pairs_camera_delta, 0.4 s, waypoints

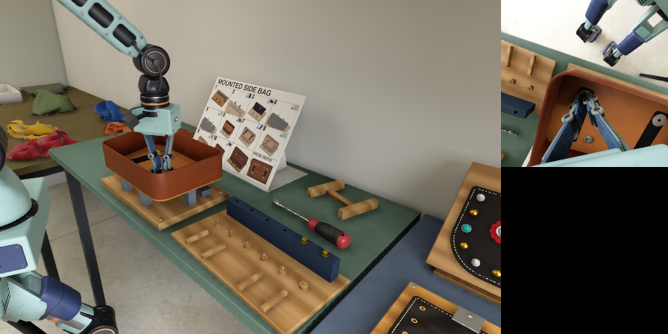R -221 24 840, -2 91 42, -98 -10 17, 10. Base. Camera 477, 2 -91 -41

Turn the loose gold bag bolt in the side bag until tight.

position x=+1 y=+0 z=+1 rotation rx=-0.2 ry=+11.3 rz=+5.1 grip=-3 | base forward=+0 left=+0 turn_left=+0.0
